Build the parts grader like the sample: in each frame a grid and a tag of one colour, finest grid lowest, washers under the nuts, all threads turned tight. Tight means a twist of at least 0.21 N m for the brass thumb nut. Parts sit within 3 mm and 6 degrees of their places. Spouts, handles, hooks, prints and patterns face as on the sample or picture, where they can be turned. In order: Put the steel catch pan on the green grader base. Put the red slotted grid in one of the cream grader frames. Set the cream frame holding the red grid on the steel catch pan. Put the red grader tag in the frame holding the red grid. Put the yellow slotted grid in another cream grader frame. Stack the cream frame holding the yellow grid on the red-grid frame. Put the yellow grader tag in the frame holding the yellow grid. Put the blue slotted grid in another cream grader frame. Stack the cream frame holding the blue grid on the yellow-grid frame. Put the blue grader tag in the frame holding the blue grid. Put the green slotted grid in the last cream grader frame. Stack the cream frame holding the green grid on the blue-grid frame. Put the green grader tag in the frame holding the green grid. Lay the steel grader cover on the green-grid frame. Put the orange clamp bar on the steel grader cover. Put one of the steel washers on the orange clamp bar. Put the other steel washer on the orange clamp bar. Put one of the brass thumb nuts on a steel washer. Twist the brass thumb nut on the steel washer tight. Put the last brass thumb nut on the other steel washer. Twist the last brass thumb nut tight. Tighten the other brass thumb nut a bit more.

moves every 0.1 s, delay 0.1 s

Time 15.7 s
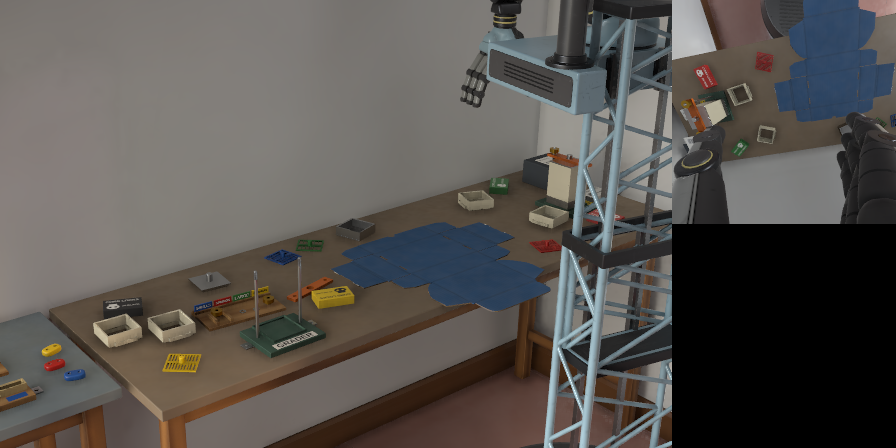C522 R609669887500600499409500458153t500408676i530590678m500590678r470590678e623494842

hold
B500500498
B500500493
B500500486
B500500479
R501500500 B500500471
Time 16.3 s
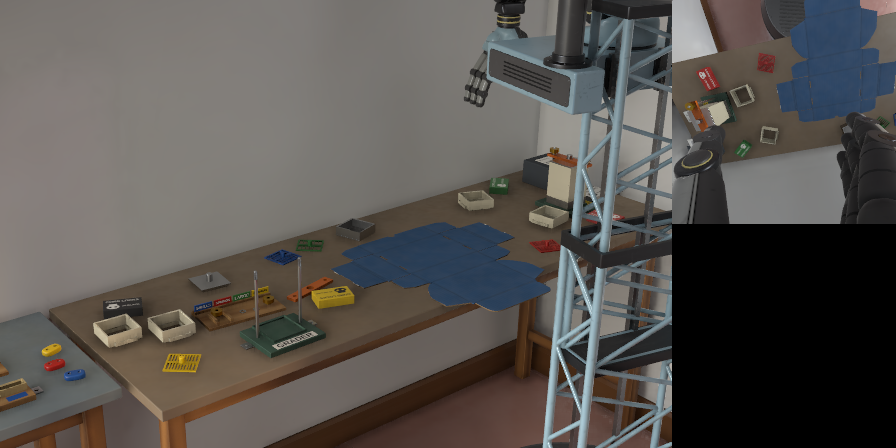C522 R614669888500600499408500461153t500408676i530590678m500590678r470590678e627494843

R501500500 B500500464
B500500458
B500500452
R501500500 B500500446
B500500440
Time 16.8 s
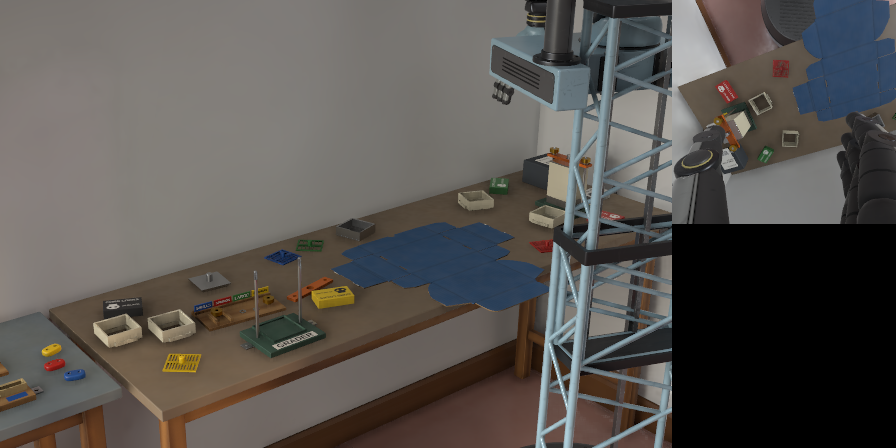C522 R637669892500600499403500475153t500408676i530590678m500590678r470590678e643494845

B500500435
R501500500 B500500431
B500500427
B500500423
B500500420
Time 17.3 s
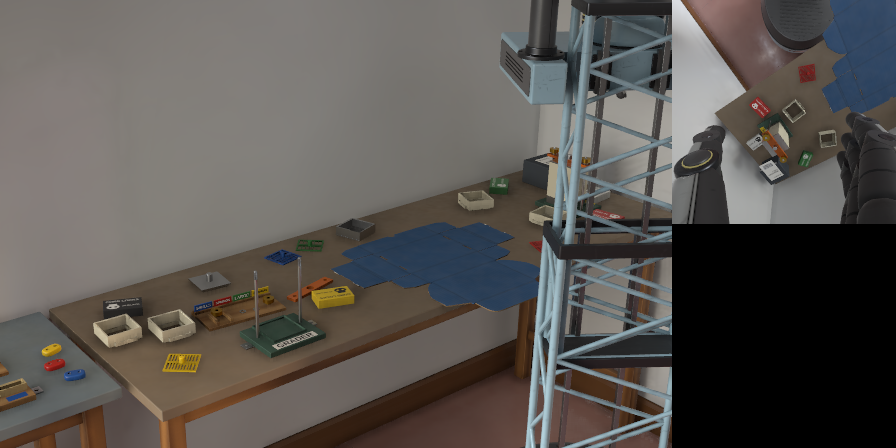C522 R675669891500600499400500500153t500408676i530590678m500590678r470590678e669494844

R501499500 B500500418
B500500416
B500500415
B500500414
B500500415
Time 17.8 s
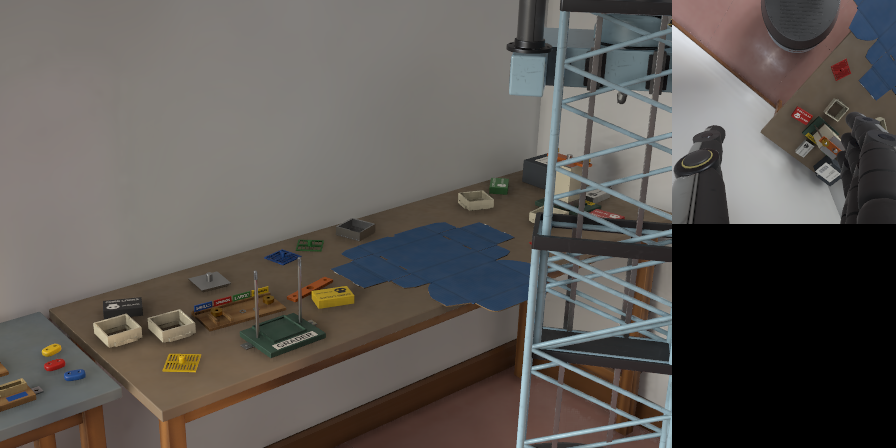C522 R714669879500600499404500526153t500408676i530590678m500590678r470590678e693494837

B500500416
B500500417
B500500419
B500500422
B500500425
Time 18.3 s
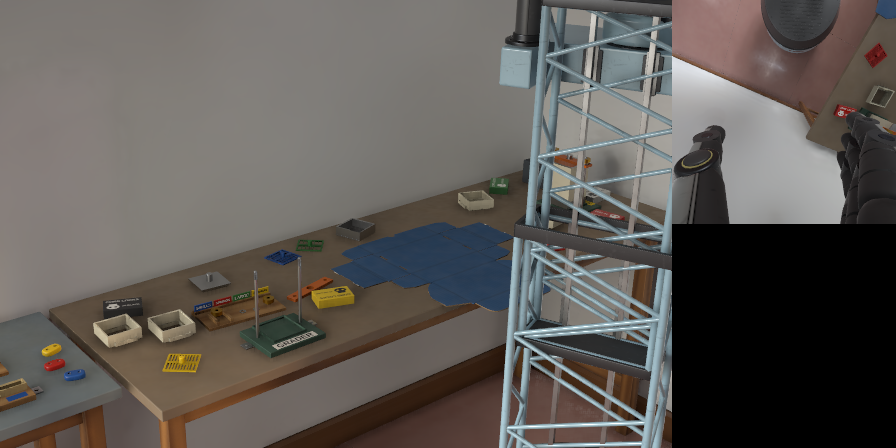C522 R755669852499600500417500556153t500408676i530590678m500590678r470590678e724494816

R499500500 B500500429
B500500433
B500500439
B500500444
B500500450
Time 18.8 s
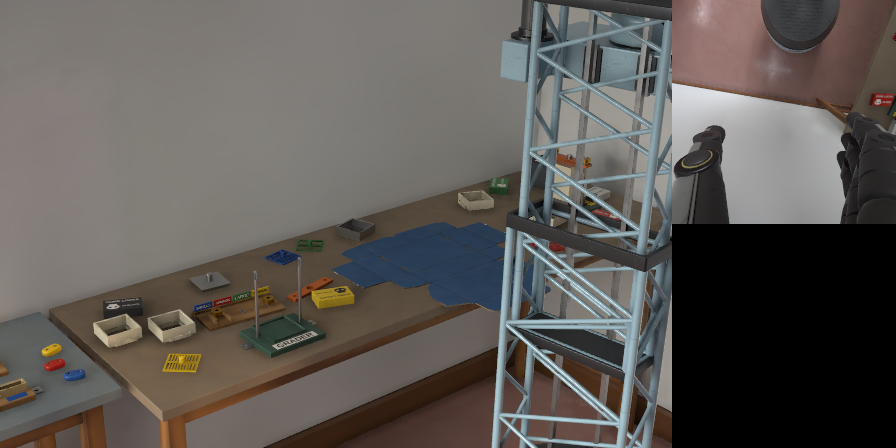C522 R777669825499600500432500573153t500408676i530590678m500590678r470590678e739494797

B500500455
B500500462
R499500501 B500500469
B500500476
B500500483
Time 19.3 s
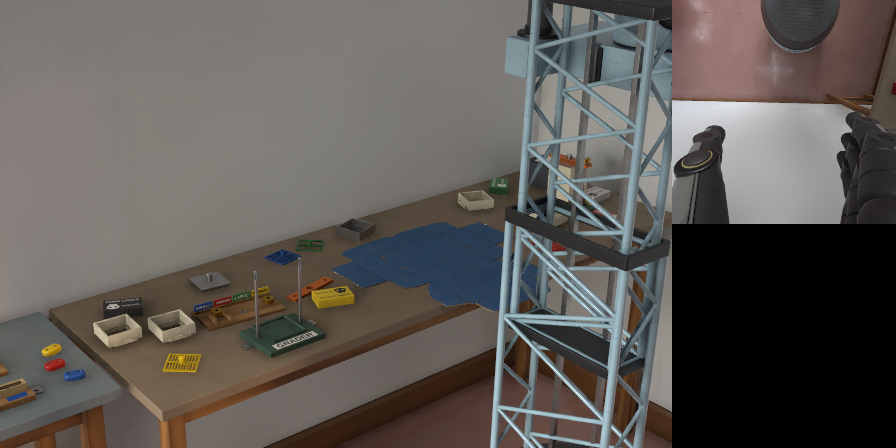C522 R787669808499600500442500581153t500408676i530590678m500590678r470590678e745494786

R500500501 B500500490
B497500497
B489500500
B475500502
B461500502
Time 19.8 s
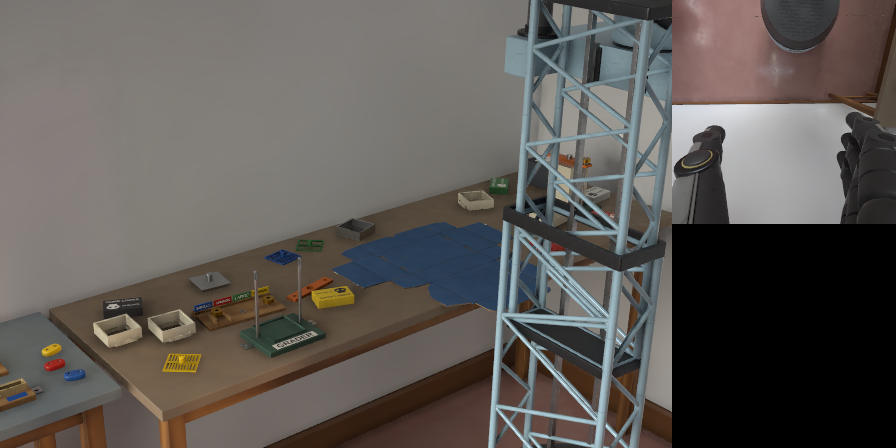C522 R785669804499600500443500582153t500408676i530590678m500590678r470590678e742494782

R497498498 B449500502
B441500501
B436500502
B434500502
B436500502
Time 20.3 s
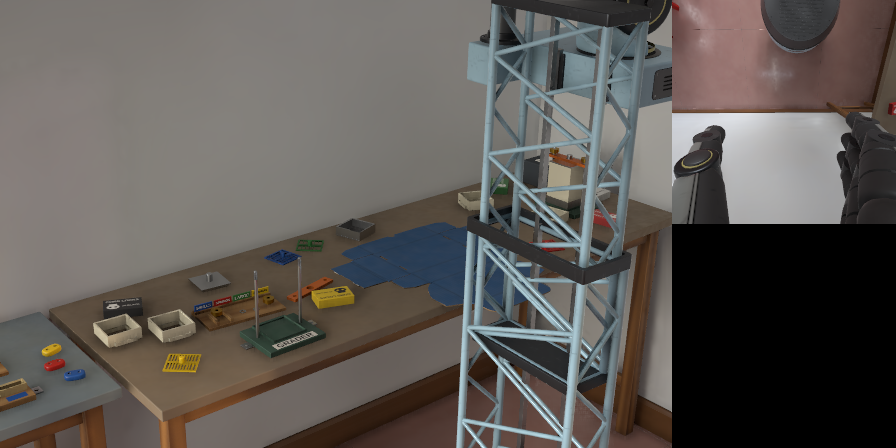C522 R759669788499600500443500582153t500408676i530590678m500590678r470590678e718494766

B442500501
B452500501
B463500501
B477500501
B490500501
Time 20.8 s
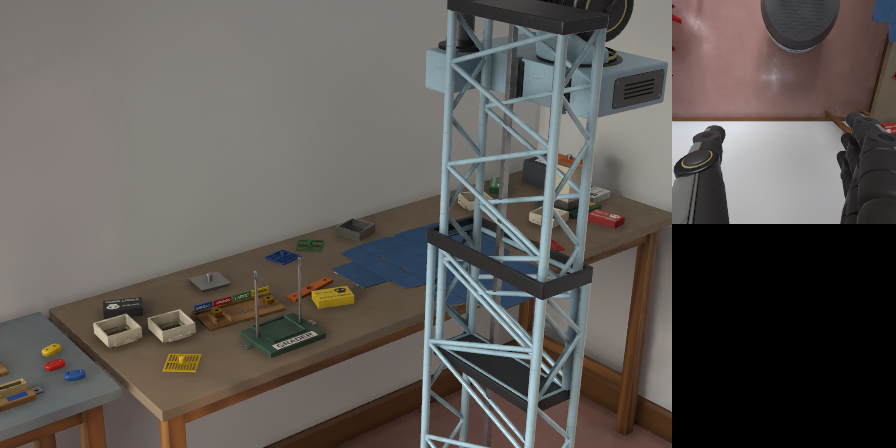C522 R740669775500600500442500582153t500408676i530590678m500590678r470590678e699494753

B499500505
B501500512
B501500521
R498499500 B500500530
B500500538
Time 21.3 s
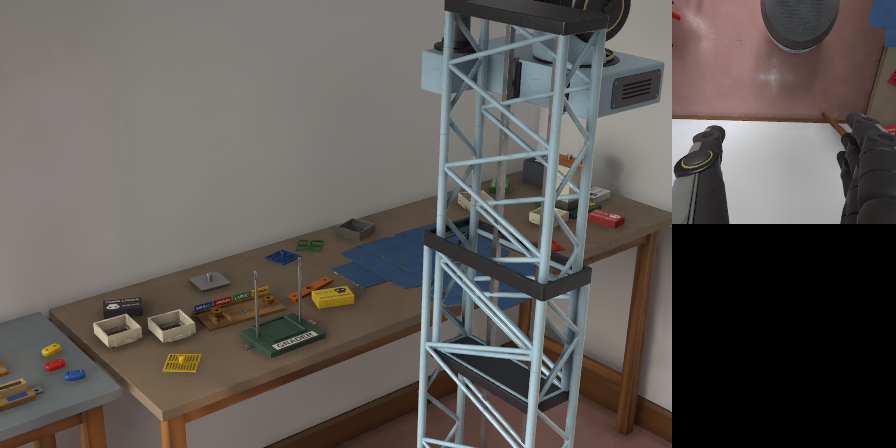C522 R738669781499600500439500579153t500408676i530590678m500590678r470590678e698494756

B500500545
R500500501 B500500551
B500500558
B500500564
R499500501 B500500570
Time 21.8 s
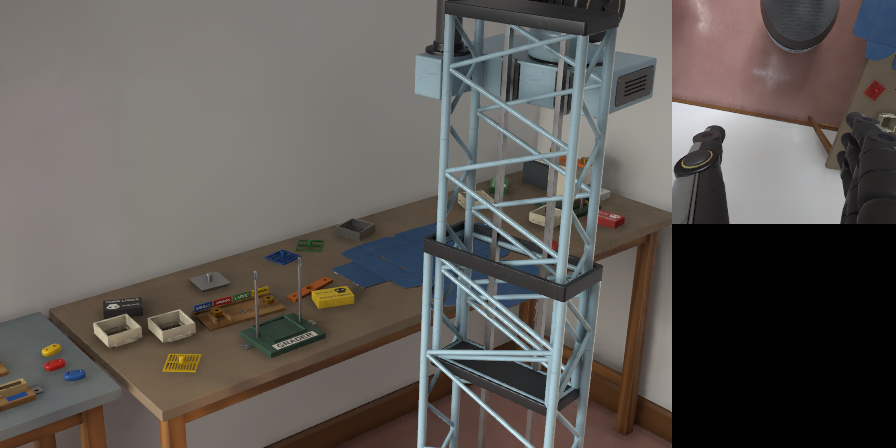C522 R723669803499600500426500567153t500408676i530590678m500590678r470590678e688494771

B500500574
B500500578
B500500580
B500500583
B500500584
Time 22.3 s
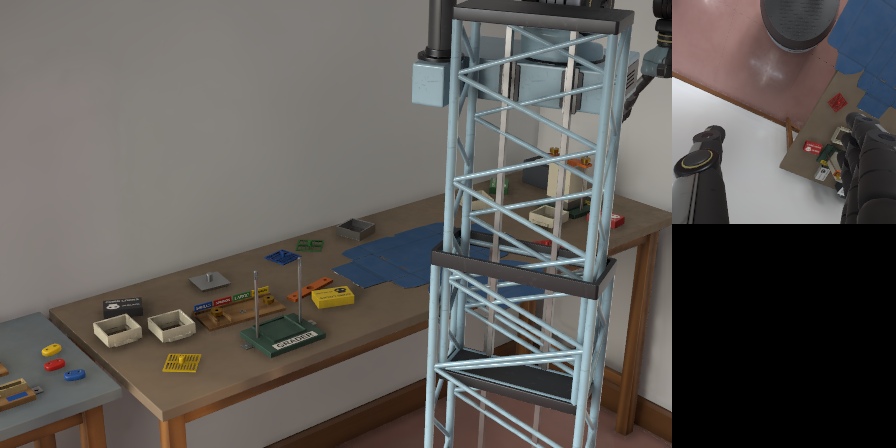C522 R693669832500600499411500545153t500408676i530590678m500590678r470590678e669494791

B500500585
B500500584
B500500582
B500500580
B500500577
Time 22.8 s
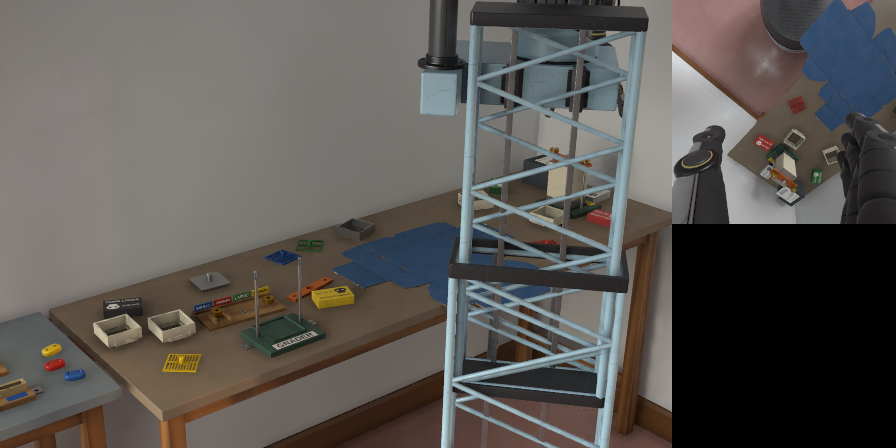C522 R649669854500600499401500514153t500408676i530590678m500590678r470590678e636494808

B500500573
B500500568
B500500564
B500500558
B500500551
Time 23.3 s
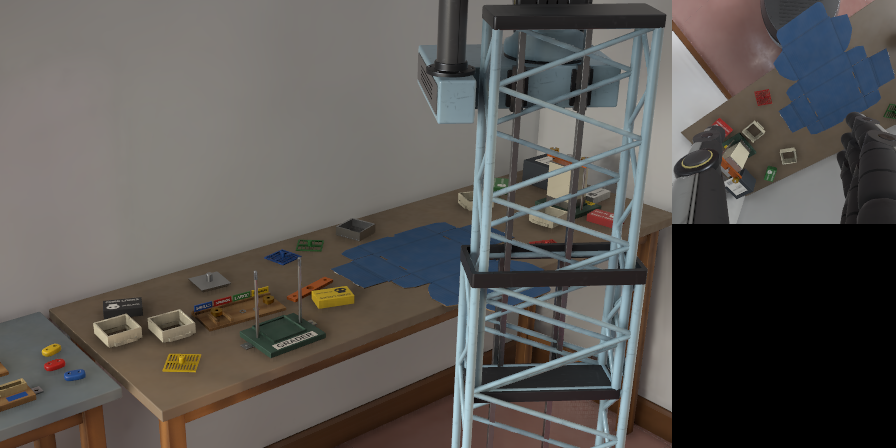C522 R616669860500600499400500492153t500408676i530590678m500590678r470590678e616494813

B500500543
R501500500 B500500536
R502500500 B500500529
B500500521
B500500512
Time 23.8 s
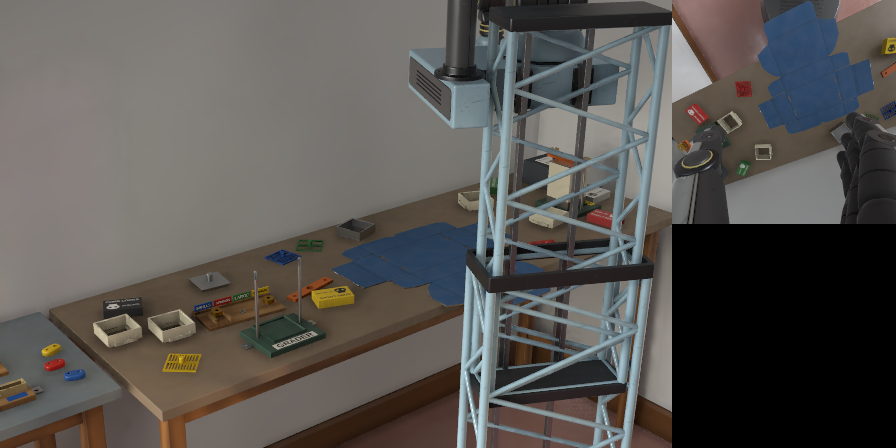C522 R595669860500600499402500478153t500408676i530590678m500590678r470590678e599494814

R501500500
hold
hold
hold
hold
R500502500
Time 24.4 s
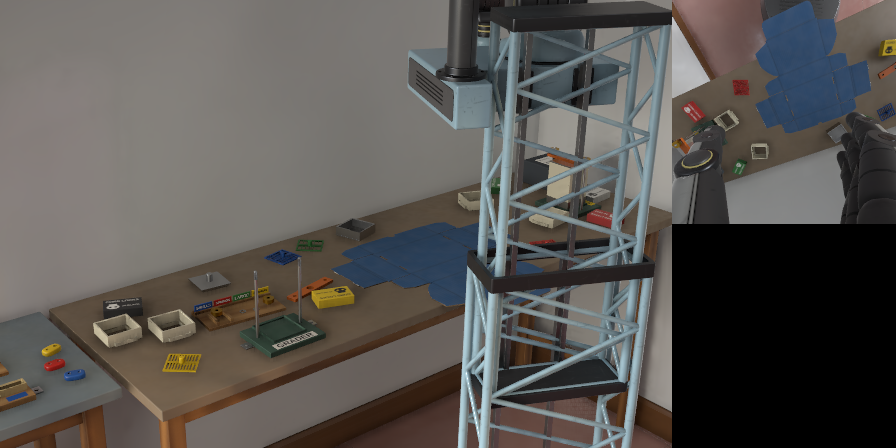C522 R594669860500600499403500478153t500408676i530590678m500590678r470590678e598494813

R500506500e500506500
R500511500e500511499
R500515500e500516499
R500519500e500519500
R500524500e500523502
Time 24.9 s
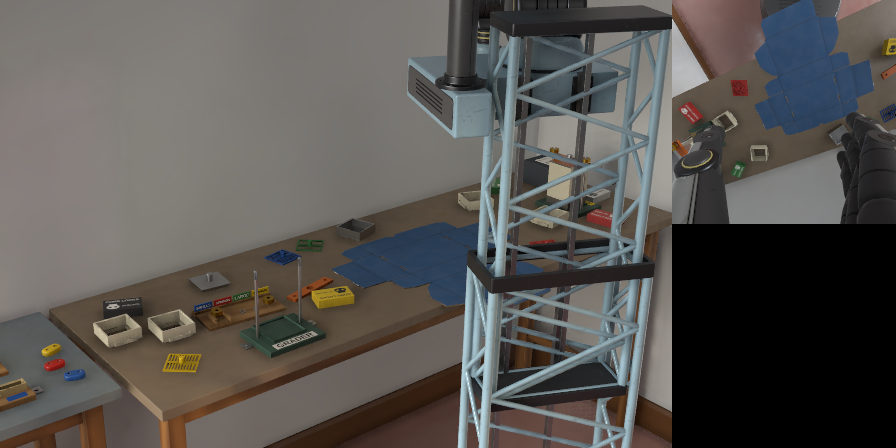C522 R594674860500600499403500478153t500408676i530590678m500590678r470590678e598498814

R500527500e500526503
R500526500e500525502
R500523500e500523500
R500523499e500523500
R500523500e500523500
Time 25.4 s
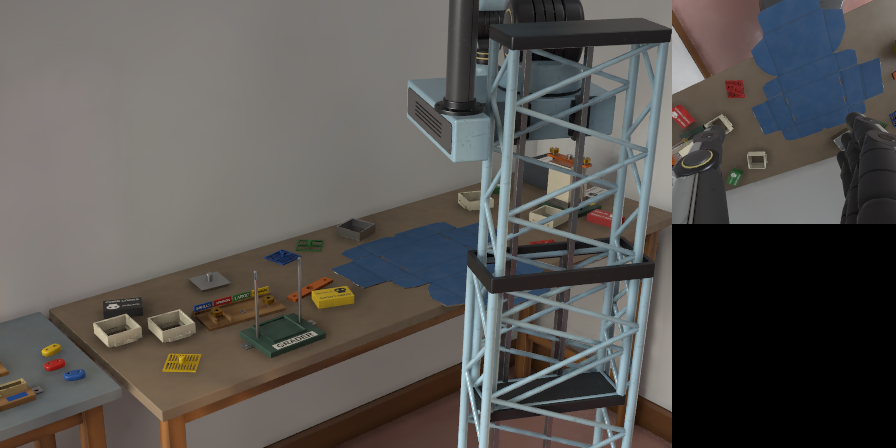C522 R594688860500600499403500478153t500408676i530590678m500590678r470590678e598512815

R500524500e500524501
R500522500e500522500
R500520499e500521499
R500521500e500521499
R500523500e500523500
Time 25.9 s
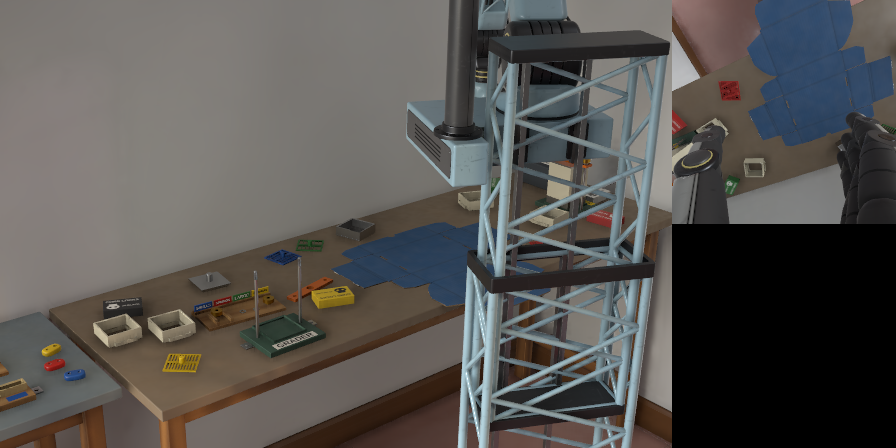C522 R594700860500600499403500478153t500408676i530590678m500590678r470590678e598524815

R500523500e500523500
R500522500e500522500
R500520500e500521499
R500521500e500521499
R501523500e500523500
